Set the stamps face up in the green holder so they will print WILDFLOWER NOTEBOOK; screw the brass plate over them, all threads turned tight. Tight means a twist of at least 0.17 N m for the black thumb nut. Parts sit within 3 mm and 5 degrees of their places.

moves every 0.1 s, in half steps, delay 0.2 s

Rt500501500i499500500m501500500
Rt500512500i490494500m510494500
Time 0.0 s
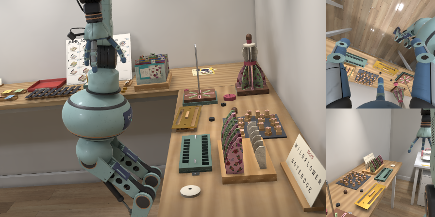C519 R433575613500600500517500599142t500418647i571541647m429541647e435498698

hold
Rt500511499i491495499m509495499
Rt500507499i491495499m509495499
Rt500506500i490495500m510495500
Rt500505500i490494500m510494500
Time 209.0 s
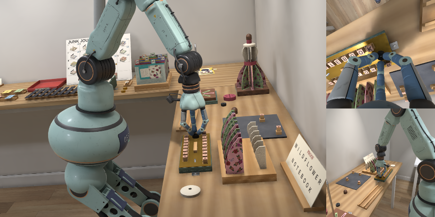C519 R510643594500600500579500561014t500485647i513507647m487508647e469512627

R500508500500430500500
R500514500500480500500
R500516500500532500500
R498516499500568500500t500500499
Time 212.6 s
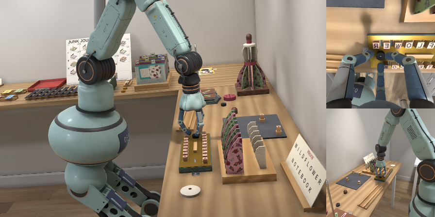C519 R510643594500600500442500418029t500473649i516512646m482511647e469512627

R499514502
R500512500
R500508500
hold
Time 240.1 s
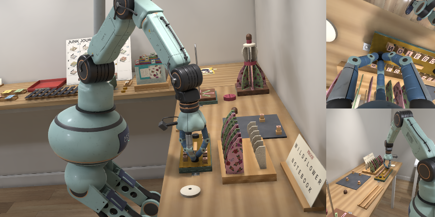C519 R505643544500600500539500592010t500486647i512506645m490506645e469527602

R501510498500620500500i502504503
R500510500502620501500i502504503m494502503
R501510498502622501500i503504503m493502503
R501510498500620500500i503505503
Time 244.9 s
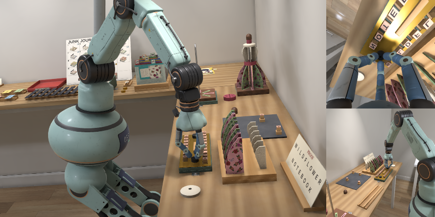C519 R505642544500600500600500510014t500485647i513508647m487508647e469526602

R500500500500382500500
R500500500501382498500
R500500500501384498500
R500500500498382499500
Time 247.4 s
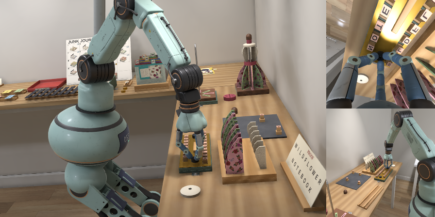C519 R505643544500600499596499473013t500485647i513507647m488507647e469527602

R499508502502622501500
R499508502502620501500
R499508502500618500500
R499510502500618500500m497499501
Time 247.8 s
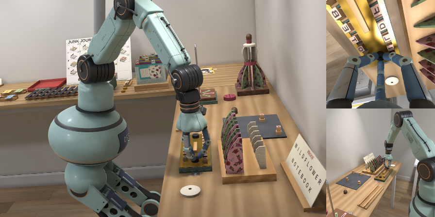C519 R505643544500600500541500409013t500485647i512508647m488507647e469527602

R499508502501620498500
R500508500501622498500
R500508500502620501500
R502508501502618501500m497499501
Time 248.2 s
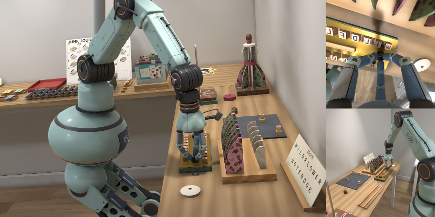C519 R505643544500600499467499406013t500485647i512508647m488507647e469527602

R502508501500618500500i501500500
R502508501500620500500i501499500
R502508501500620500500
R500508500500620500500
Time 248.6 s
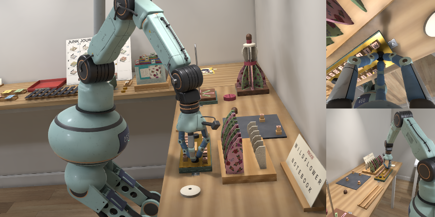C519 R505643544500600500406500465013t500485647i511509647m487507647e469527601

R501508498500612500500i501498500m497499501
R501508498500570500500i502498500
R501508498500528500500
hold
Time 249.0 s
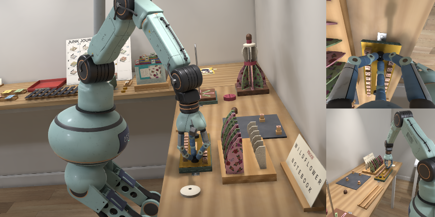C519 R505643544500600500418500557013t500485647i512508646m488508646e469527601

hold
R501500498m497498501
R501494498500492500500
R500492500500450500500
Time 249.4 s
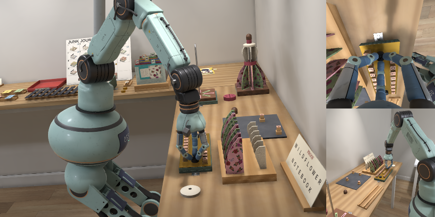C519 R505643544500600500426500567013t500486646i513508646m488508646e469527601

R500494500500408500500i500501500m501501500
R500498500498388499500i499501500m502501499
R500500500498384499500
R500500500500382500500
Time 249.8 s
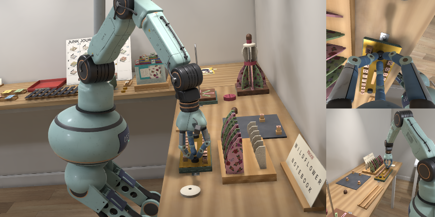C519 R505642544500600500407500536014t500485647i513506646m485506647e469527602

R500502500500382500500
R500502500500382500500
R500500500500384500500
R500500500500382500500
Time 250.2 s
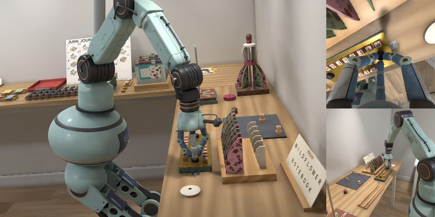C519 R505642544500600500418500443013t500485647i513507646m487507646e469526602

R500500500500384500500
R500500500501382498500
R500500500501382498500
R500500500500384500500
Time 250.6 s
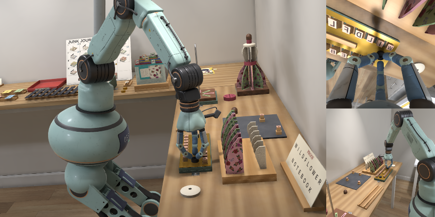C519 R505642544500600500480500402013t500485647i513507646m487507646e469526602

R500500500500382500500
R500500500500382500500
R500500500500382500500
R500500500500382500500
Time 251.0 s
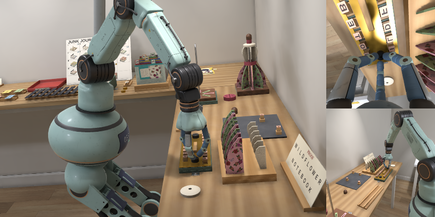C519 R505642544500600500571500429013t500485647i513507646m487507646e469527602

R500500500500382500500
R500500500500382500500
R500500500500384500500
R500500500501382498500
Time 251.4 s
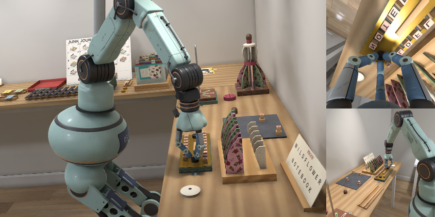C519 R505642544500600500600500509013t500485647i513507646m487507646e469527602

R500500500501382498500
R500500500498380499500
R500500500498382499500
R500500500500382500500
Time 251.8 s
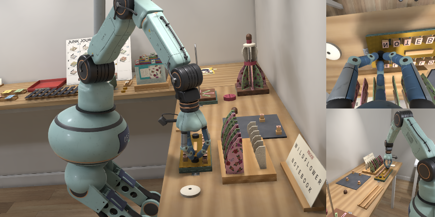C519 R505642544500600500557500582013t500485647i513507646m487507646e469527602

R500500500500392500500
R500500500500432500500
R500500500500474500500
hold
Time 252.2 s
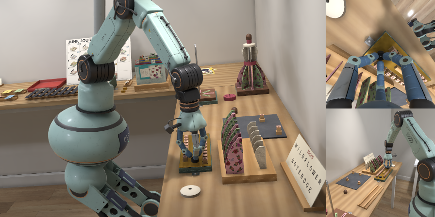C519 R505642544500600500479500598013t500485647i513507646m487507646e469527602

hold
R500508500
R500514500500508500500
R500510500500548500500
R500508500500592500500m500500501
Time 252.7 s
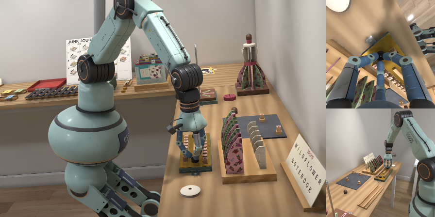C519 R505643544500600500475500597013t500485647i513507646m487507646e469527602

R500508500500614500500m500500501
R500508500500620500500
R500508500502620501500
R500508500502620501500i499502501
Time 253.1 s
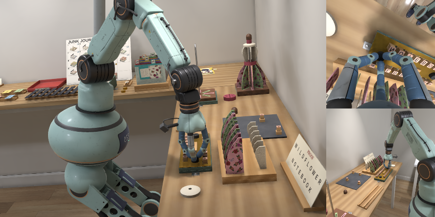C519 R505643544500600500529500596013t500485647i513506646m488508646e469527601

R500508500500620503500m499500501
R500508500500620503500m498500501
R500508500500618500500i499503501
R500508500500620500500
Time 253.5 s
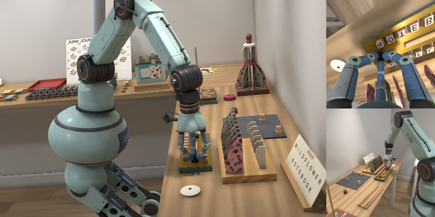C519 R505643544500600500588500547013t500485647i514506646m488508646e469527601

R500508500500620500500i499504501
R500508500502618501500m498500502
R498508499502618501500i499504501
R498508499502620501500i499503501
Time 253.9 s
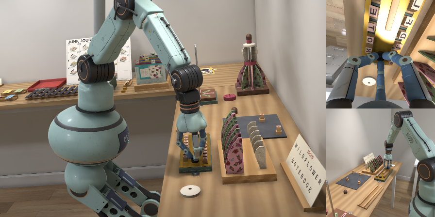C519 R505643544500600500588500453013t500485647i513506646m488507646e469527602

R499508502500620500500
R499508502500618500500i499501500m497500501
R499508502502620501500
R500508500502620501500m496500502
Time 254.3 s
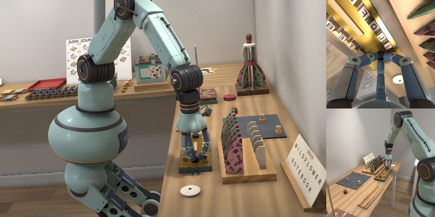C519 R505643544500600500531500405013t500485647i512509647m489507646e469527601

R500508500500620500500i500499500m496500502
R500508503500618500500
R500508503501618498500
R502508501500618500500i500498500m496500502
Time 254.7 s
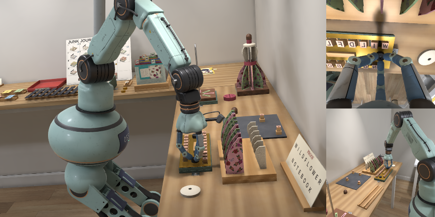C519 R505643544500600500447500415013t500485647i512509647m488507646e469527601

R500508500500620500500i500498499
R502508501500622500500m495499502
R502508501500622500500
R502508501500612500500
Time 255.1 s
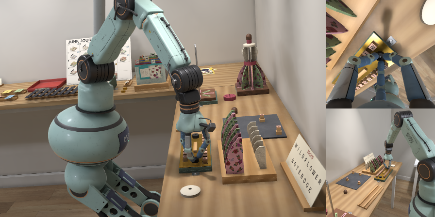C519 R505643544500600500400500497013t500485647i512508647m488508647e469527601

R503508500500572500500i501498500
R501508498
hold
Rm494498502
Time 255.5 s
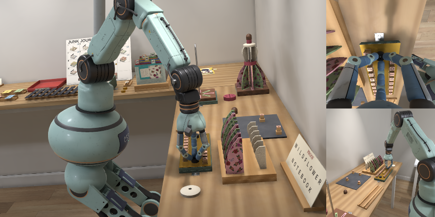C519 R505643544500600500424500565013t500486647i512508646m488508647e469527601

hold
R501500498m494498501
R503494500500494500500i500501500
R502494501500452500500
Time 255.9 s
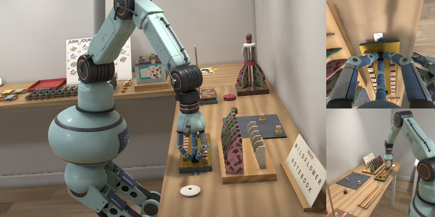C519 R505643544500600500425500566013t500486647i513506646m488508647e469527601

R500496500500408500500m503501499
R498498499500386500500m504501499
R500500500500382500500m504501499
R500500500500384500500
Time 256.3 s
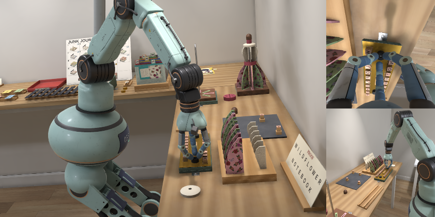C519 R505642544500600500412500547016t500486647i513507647m482506648e469527602

R500500500501382498500
R500500500501382498500m501500500
R500500500498382499500
R500500500498380499500
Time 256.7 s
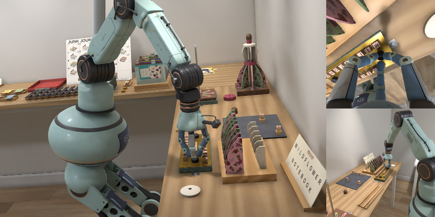C519 R505642544499600500407499462014t500485647i513507647m486508647e469527602

R500500500500382500500
R500500500500382500500
R500500500500384500500
R500500500500382500500
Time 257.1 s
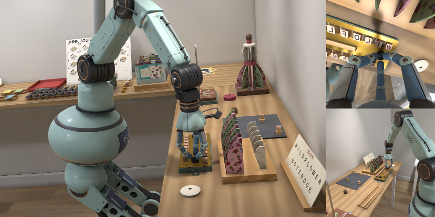C519 R505642544500600500481500402013t500485647i513507647m487508647e469526602

R500500500500384500500
R500500500500384500500
R500500500500382500500
R500500500500382500500
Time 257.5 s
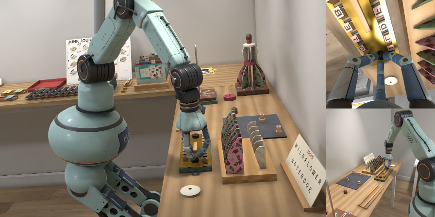C519 R505642544500600500554500416013t500485647i513507647m487508647e469526602

R500500500500380500500
R500500500500382500500
R500500500500382500500
R500500500500382500500
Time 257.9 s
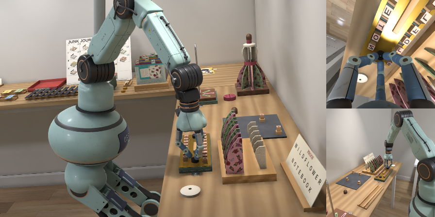C519 R505642544500600500600500499013t500486647i513507647m487508647e469526602

R500500500500384500500
R500500500500384500500
R500500500498382499500
R500500500498382499500
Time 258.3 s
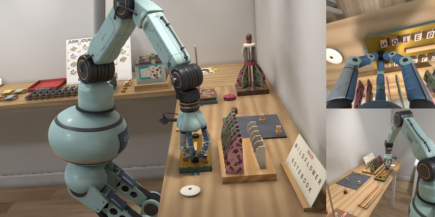C519 R505642544500600500573500568013t500486647i513507647m487508647e469527602

R500500500500392500500
R500500500500430500500
R500500500500474500500
hold
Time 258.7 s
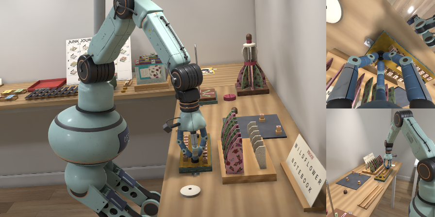C519 R505642544500600500486500599013t500486647i513507647m487508647e469527602

hold
R500508500
R500516500500508500500
R500512500500548500500
